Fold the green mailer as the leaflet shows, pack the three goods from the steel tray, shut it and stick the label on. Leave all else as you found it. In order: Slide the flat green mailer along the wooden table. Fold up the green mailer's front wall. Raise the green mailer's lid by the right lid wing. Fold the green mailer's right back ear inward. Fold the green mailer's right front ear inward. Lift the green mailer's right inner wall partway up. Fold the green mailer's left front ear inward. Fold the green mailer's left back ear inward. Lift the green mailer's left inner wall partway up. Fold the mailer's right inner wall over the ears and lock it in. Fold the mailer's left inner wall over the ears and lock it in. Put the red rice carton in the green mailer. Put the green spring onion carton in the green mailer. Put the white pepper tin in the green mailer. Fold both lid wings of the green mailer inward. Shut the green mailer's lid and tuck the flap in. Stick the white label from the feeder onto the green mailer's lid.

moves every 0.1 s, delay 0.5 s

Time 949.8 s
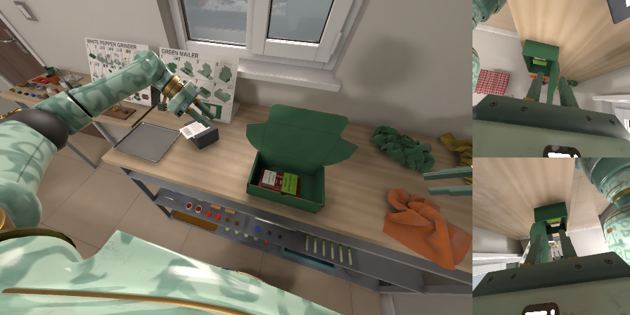C551 R615588300432569525469504405031e633549217 L478589358569569480530497595031e397556312 E517552

hold
hold
hold
hold
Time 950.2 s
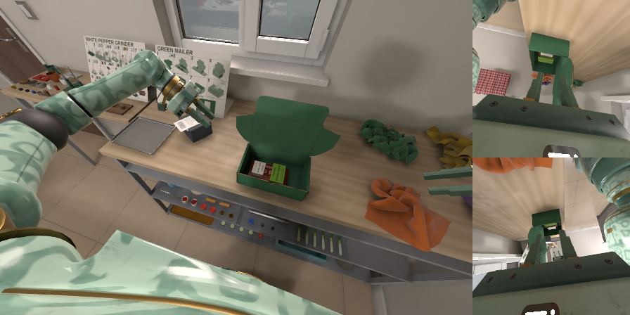C551 R615588300432569525469504405031e634549216 L477589358569569480530497595031e398556311 E517552

hold
hold
R493499507 L504499502
R485498516499499500500 L509497505499499500500
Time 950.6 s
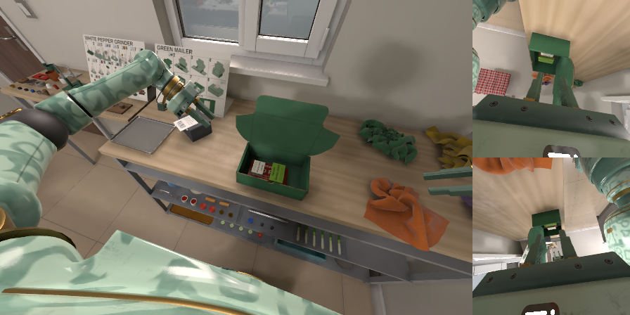C551 R615588300432569525469504405031e635549215 L477589358569569480530497595031e398556310 E517552

R476498529 L515497510498499501500
R468498539499499501500 L520499514498499501500
R463497544499498501500 L525502518
R462496546499498500500 L526506520500499500500
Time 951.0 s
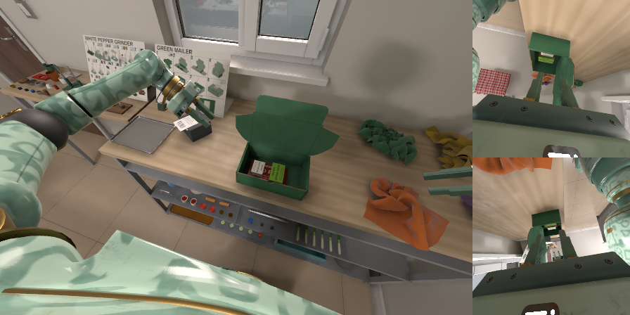C551 R614588301432569525469504405031e635549216 L478589359569569480530497595031e399556311 E517552

R464499549499499500500 L524508517500499500500
R467503550499499500500 L521510511
R474508546 L518512504
R480513538 L516514499
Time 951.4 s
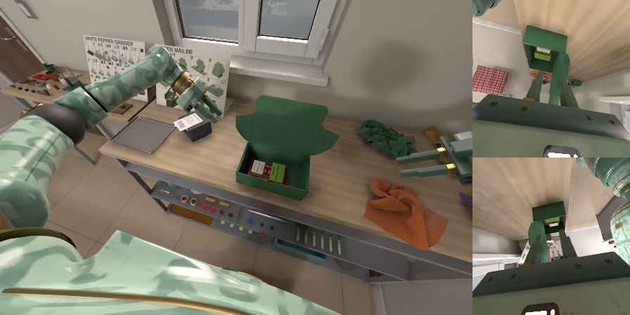C551 R601587316431569521472502404031e631554232 L486589364569569479529500596031e408556316 E517552

R481518524500501500500 L516514496
R480521513e488508511 L515513495
R482520506e493508504 L511511495
R486515504e495507502 L508508497
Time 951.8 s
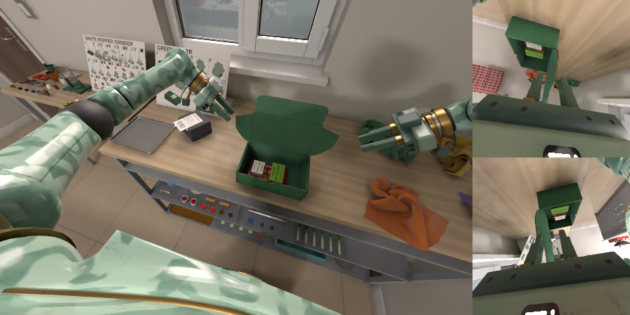C551 R588587335430570518474500403031e624556249 L495592370569569479529500596031e418557320 E517552

R491509502 L505505498
R496504501501500500469 L502502499500500500469
hold
R500499499500500500500
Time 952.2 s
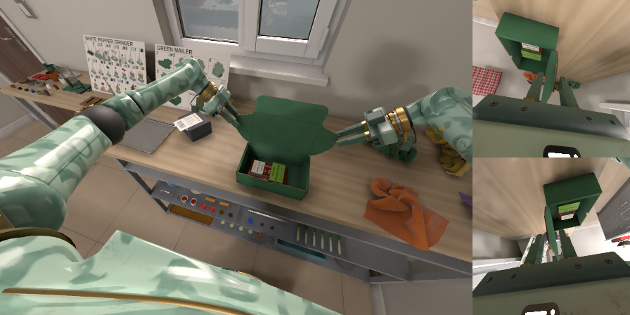C551 R578596345431570518474500403031e614559261 L502599368569569480529500596031e423561320 E517552

hold
hold
hold
hold
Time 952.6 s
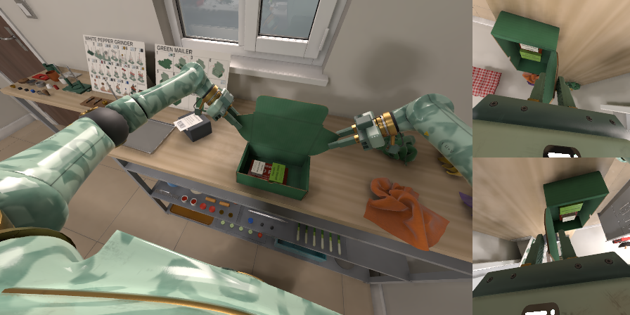C551 R576599346430569519474500403014e613561262 L504601368569569480529500596008e424562320 E517552

hold
R500498499 L499499498
hold
R501498499
L500499499
hold
R500499499500501500500 L499499499500499500500
R499499498500506500500 L499499497500495500500
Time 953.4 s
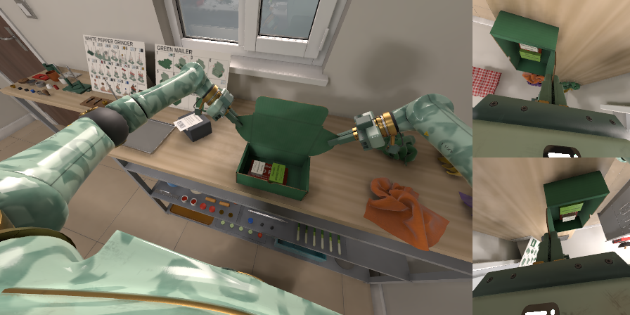C551 R575599345431569519474500403002e613561262 L503601368569569480528500596002e424562320 E517552

R498499496500512500500 L499499495501490500500
R497499493500519499500 L499499493501483500500
R495499490500525499500 L500499491500478500500
R494499489500528500500 L499499490501475500500e469496488
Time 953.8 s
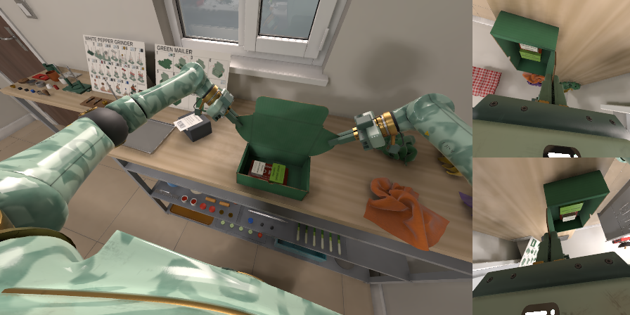C551 R576599345431569519474500403002e613561262 L504601368569569480528500596002e424562320 E517552

R494499490500527500500 L499499489501475500500e472493489
R493500492500527499500 L501500490501474499500
R493501493499528499500 L503501491500473499500
R492501493499528500500 L503499490500473500500
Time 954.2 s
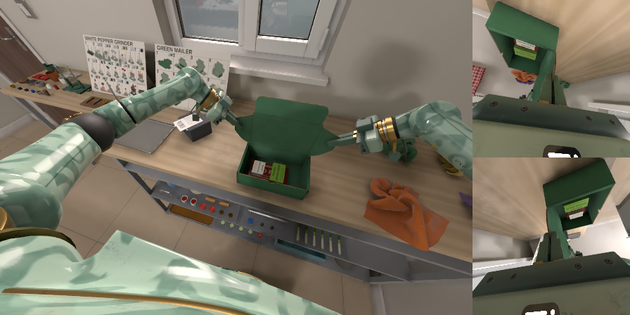C551 R575599344437569535453501412002e618562254 L503601366572569495508499600002e416563317 E517552

R491502494499527500500 L504500490500473500500
R491502495500527500500 L505501491501472499500
R491502497501528500500 L505500492502472498500
R491502498501528500500 L506500493502473498500
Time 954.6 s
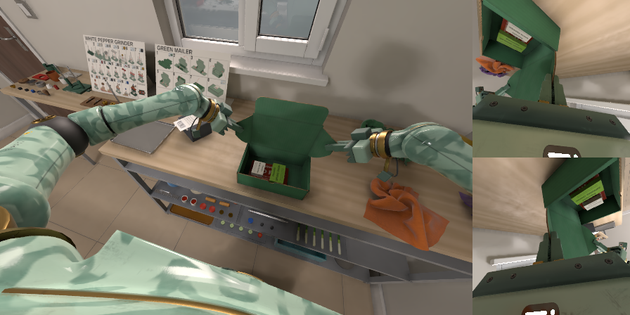C551 R572599340457568559420502440002e626561241 L504601361569568524469498595002e404562312 E517552

R491502499501528500500 L507500495502472497500
R492502500501528500500 L508500495502472497500
R492503499503527500500 L507501495503473496500
R493506496508522499500 L505504493508478495500
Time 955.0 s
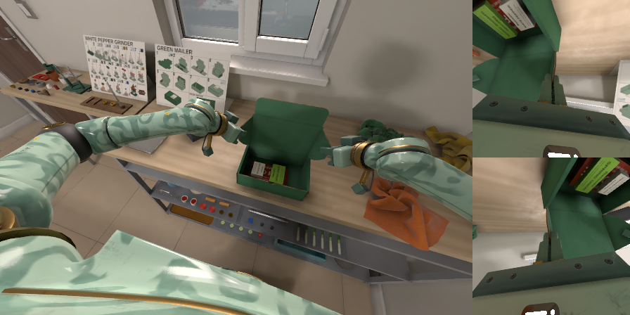C551 R567599337489566574401501483002e623567242 L506601356551567554428498570002e408568311 E517552

R494509492513516497500 L501507491514484493500
R496513488519509494500 L497511488520492492500
R498517486523503491500e499515482 L494514487525498492500e487513485
R499519485524499489500e503510482 L493517487526501493500e485508488
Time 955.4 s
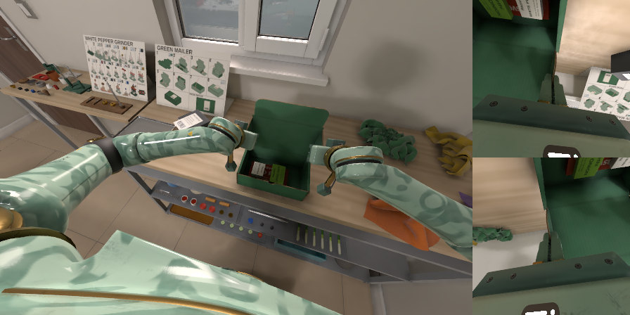C551 R563599337516563576402500520002e614575250 L509601354529564571408499539002e420576312 E517552

R500519487522498488500e500509485 L493517488525502494500e490509488
R501517490518499490500e497510490 L494515490521502495500e495509489
R502513493513500492515 L496512494515501497500
R502508497506501495500 L497507497508501498500
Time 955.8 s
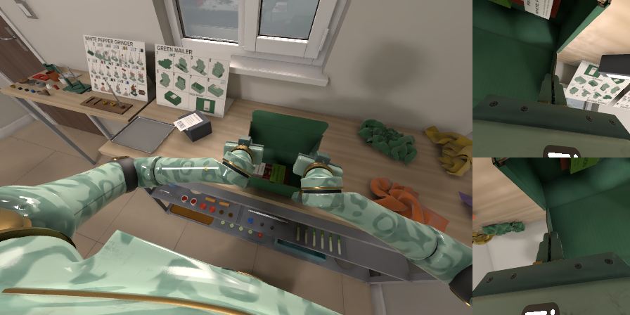C551 R560603332533536587407495537002e606587248 L509606348522537590403503522002e425589304 E517552

R502503499501502498500
hold
R500500498
R497500490
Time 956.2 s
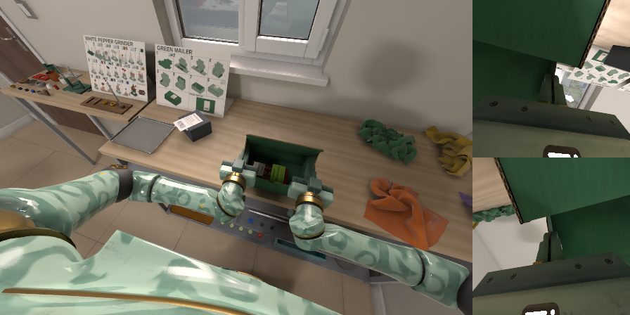C551 R559609328531508595405496531002e606589244 L507611345527508596404503527002e423591301 E517552

R494498480499499499500
R494494471496494500500e515493486
R498489469491488500500e531477485
R507484477486480500500e548452485
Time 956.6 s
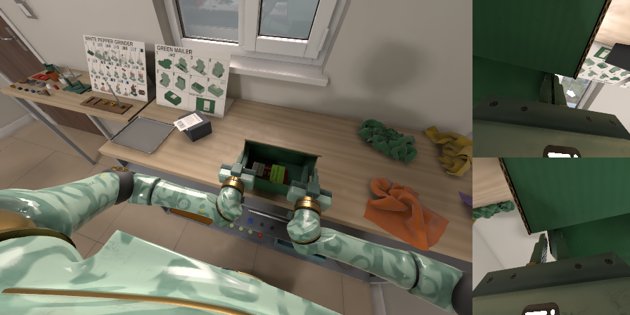C551 R559610327532504595405497532017e605591243 L507612344528504596404502528002e422592300 E517552

R515481487482474500503
R519479491479471500500 L500500500
R517478492478472499509
R511476497480475496500
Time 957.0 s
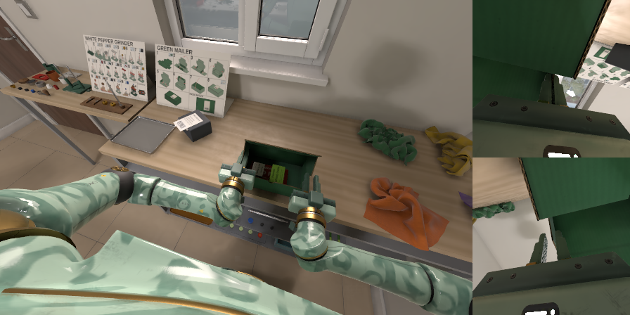C551 R558608316523510597403500524017e611587237 L507612344528504596404502528002e423592300 E517552

R506474505482478494500e511443491
R503473510483480494509e503448506
R501473513485482493500e499450514
R500475513486483492500e493447522 Le500500499
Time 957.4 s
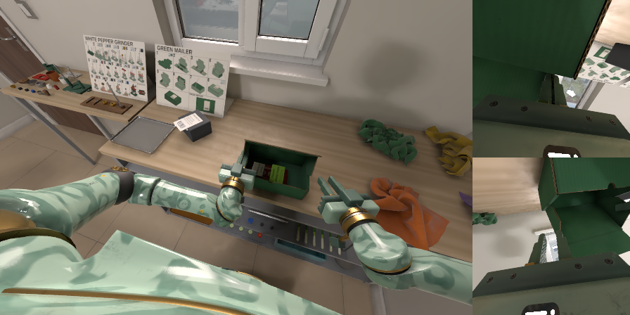C551 R565600311486539591401503484028e632556226 L507612344528504596404502528002e422592300 E517552

R501475514486484492508e487446526
R503475514487485492500e486455522
R503476513487485491500e487473522
R501476513486485491510e487485526
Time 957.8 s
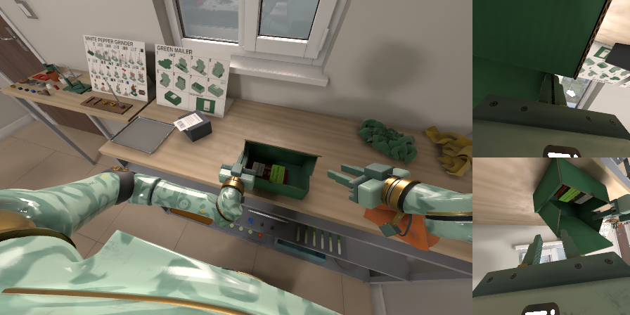C551 R567591313469560573410505457037e635539224 L507612344528504596404502528002e423592300 E517552

R491478517484482488500
R478480522482478485510
R462488526483479483500
R451497527486482483508
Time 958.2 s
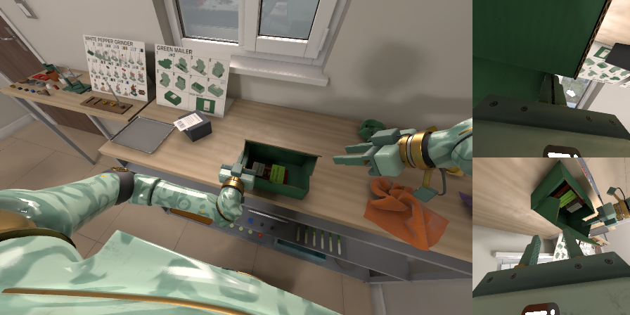C551 R569582319463577551423505437045e631518233 L507612344528504596404502528002e423592300 E517552

R449502527488484483500
R453502525490485484504e432511551
R463502519493488488500e445517537
R476502513495493492500e460515523
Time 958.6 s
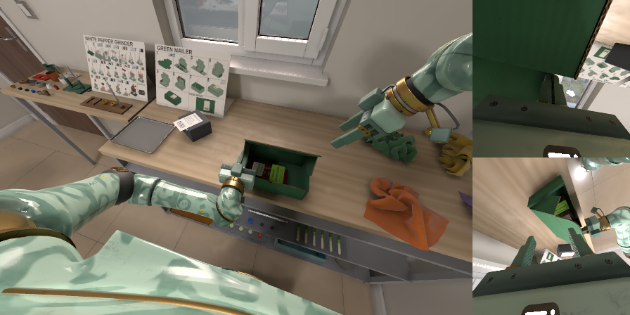C551 R563573327470593520445501417064e620509251 L507612344528504596404502528002e422592300 E517552

R489501507498497495500e478510512
hold
R500500500
hold
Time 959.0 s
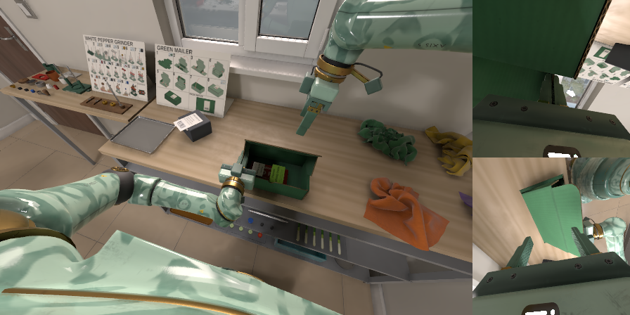C551 R542573338492600498466496406076e591508277 L507612344528504596404502528002e423592300 E517552

R500500500500500500500
hold
R500503497500500500497
R499510493501500500500
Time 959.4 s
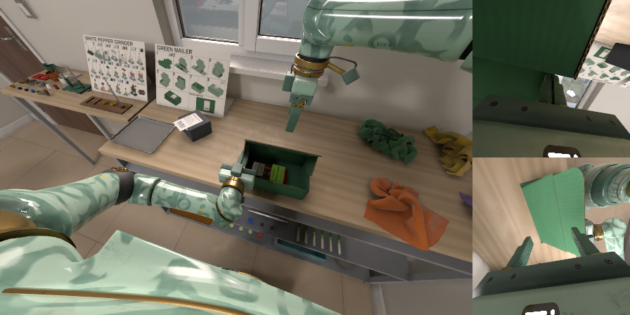C551 R538573341499600495470495405076e579512284 L507612344528504596404502528002e423592300 E517552

R499517489
R499523485499499500500
R497527484495499501500
R496528486490500503500
R497527490488500504504
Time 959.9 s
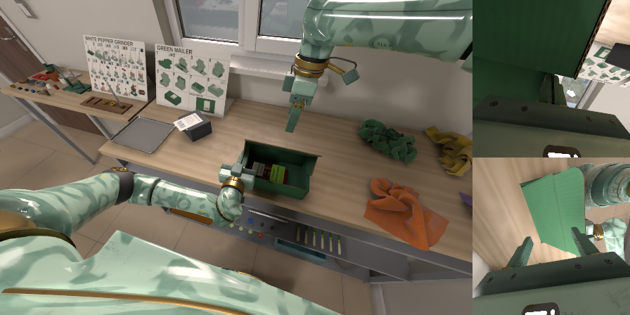C551 R538574340499600495470495405073e581513283 L507612344528504596404502528002e423592300 E517552

R499529494489500504500
R500528497496500501492
R501523501509500497500
R501517503517500495488
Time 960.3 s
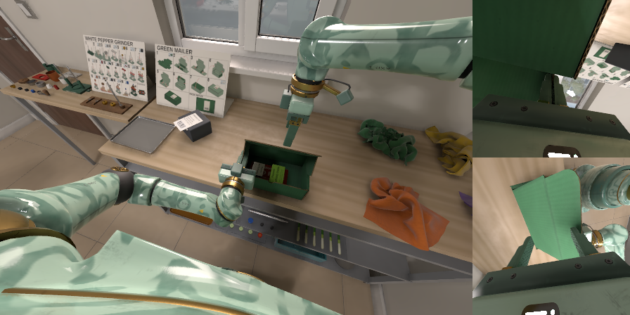C551 R537585334497600490471490405074e583518284 L507612344528504596404502528002e422592300 E517552

R502510504517500495500
R502507506513500496487
R502505506509500497500
R502503505503500499490
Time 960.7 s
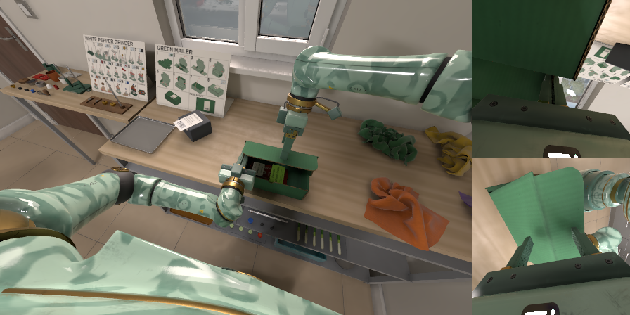C551 R536596331494598480472479407069e583526286 L507612344528503596404502528002e423592300 E517552

R502502505498500500489
R501501504496500501500 L500499499500500499511
hold
hold
